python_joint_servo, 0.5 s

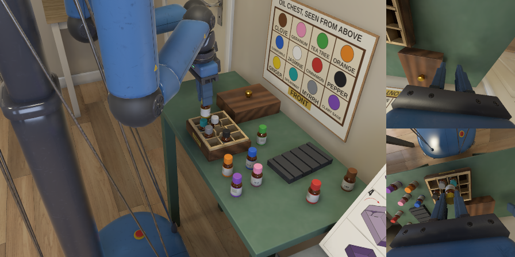R joints -46 -8 113 -4 -102 45, 307 -4 153, 8 -1 -100, 0 100 -1, 20. L joints -4 -12 108 -1 -84 4, 409 199 112, 21 0 -98, -1 100 0, 25. Torso joints 831. Base. Camera -34 -762 657, 30 75 -59, 92 -38 -1
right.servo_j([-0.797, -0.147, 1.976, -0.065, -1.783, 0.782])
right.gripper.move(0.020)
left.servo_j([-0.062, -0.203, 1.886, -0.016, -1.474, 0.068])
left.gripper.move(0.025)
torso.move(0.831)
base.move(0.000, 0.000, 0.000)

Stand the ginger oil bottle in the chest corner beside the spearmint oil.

right.servo_j([-0.893, -0.059, 1.793, -0.060, -1.690, 0.886])
right.gripper.move(0.000)
